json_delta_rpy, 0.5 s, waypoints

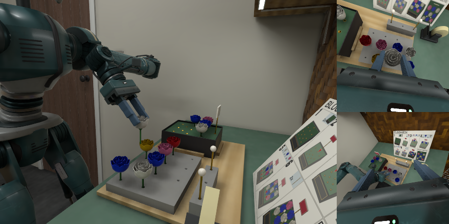R 397 -232 492, 69 52 -50, 54 -83 -12, 110. L 458 -20 182, 64 -4 -77, -5 -100 1, 42. Base. Camera 689 -475 322, -30 93 -23, 95 32 4

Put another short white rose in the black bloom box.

{"right": {"position": {"x": 0.1, "y": 0.3, "z": 0.1}}, "left": {"position": {"x": 65.1, "y": 186.4, "z": 46.2}, "rotation": {"roll": -0.4, "pitch": 0.1, "yaw": 28.3}, "grip": 0.34}, "base": {"forward": 0.0, "left": 0.1, "turn_left": 0.0}}
